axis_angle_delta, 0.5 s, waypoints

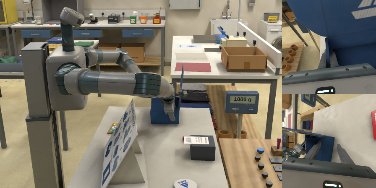R 599 -29 898, 24 65 -72, -13 -71 -69, 70. L 655 250 827, 78 -15 -60, -18 -98 1, 9. Base. Camera 308 -1780 1617, 6 94 -33, 100 -7 -2

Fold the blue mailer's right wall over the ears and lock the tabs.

right position: 0.8 4.1 0.1; rotation: -0.41 -0.64 -0.65 8.3; gripper: 7.0
left position: 0.2 0.0 -0.4; rotation: 0.01 -1.00 -0.03 2.2; gripper: 0.0
base: 0.0 0.0 0.0
